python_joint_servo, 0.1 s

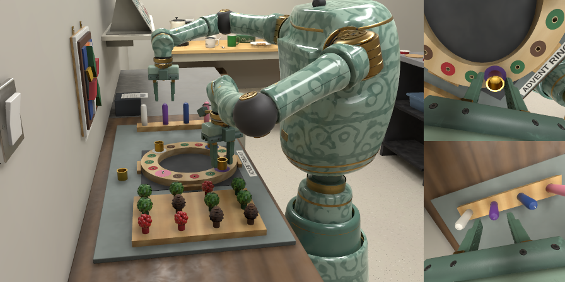R joints 105 61 -106 94 -116 95 99, 503 -374 136, 0 0 -100, -100 8 0, 48. L joints 80 28 -94 119 103 -105 56, 363 72 60, 0 0 -100, -94 -34 0, 40. Torso joints 307. Base. Camera 564 1165 557, -14 -92 -36, -99 16 0
right.servo_j([1.833, 1.065, -1.858, 1.645, -2.026, 1.653, 1.724])
right.gripper.move(0.048)
left.servo_j([1.396, 0.483, -1.639, 2.078, 1.793, -1.837, 0.972])
left.gripper.move(0.040)
torso.move(0.307)
base.move(0.000, 0.000, 0.000)

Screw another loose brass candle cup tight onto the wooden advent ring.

right.servo_j([1.831, 1.065, -1.858, 1.644, -2.025, 1.651, 1.724])
left.servo_j([1.422, 0.479, -1.672, 2.077, 1.787, -1.803, 1.456])
